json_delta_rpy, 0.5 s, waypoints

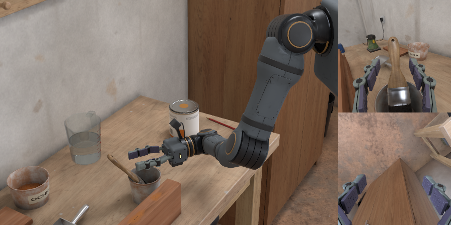R 640 -215 296, 0 0 -100, 0 100 0, 106. L 257 583 146, -16 99 -3, 98 16 -8, 60. Camera -1115 767 1062, 86 -18 -48, -21 -98 -2

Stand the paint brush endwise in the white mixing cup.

{"right": {"position": {"x": 0.0, "y": -0.5, "z": 0.0}, "rotation": {"roll": 0.1, "pitch": -0.1, "yaw": 0.0}}, "left": {"position": {"x": 26.3, "y": -72.5, "z": 45.5}, "rotation": {"roll": 0.3, "pitch": 0.0, "yaw": 0.1}}}
